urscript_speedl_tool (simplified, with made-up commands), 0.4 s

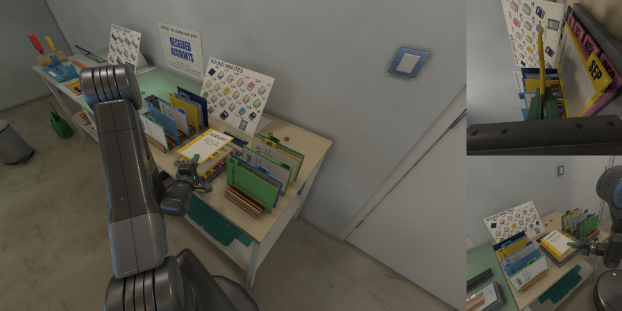R -147 590 572, 16 7 98, 9 99 -8, 3. Base. Head -44 45. Camera 1462, 0 71 71, 100 0 0

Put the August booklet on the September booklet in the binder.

speedl(in_tool([-0.004, 0.037, 0.003, 0.00, 0.00, 0.00]), a=5)
rq_move(254)
set_base([0.000, 0.000, 0.000])
set_head([0.00, 0.00])
